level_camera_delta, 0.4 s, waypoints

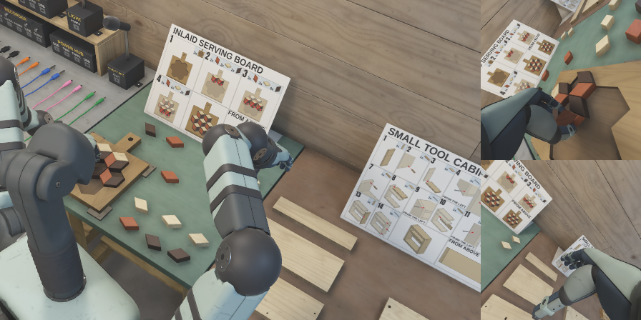R 138 811 712, 0 100 0, 67 0 74, 81, tips 13 -10 103, 18 89 104, 3 90 105, -11 90 102. L -318 1097 961, 1 100 0, -88 1 -48, 15, tips 13 -20 104, 13 -58 105, 6 -38 53, -9 -36 47. Base. Camera 1145, 8 73 68, 99 -10 0

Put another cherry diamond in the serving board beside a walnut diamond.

R500500500500500500500 L500510501500500500485t501486496i502514496m500500500r500500500
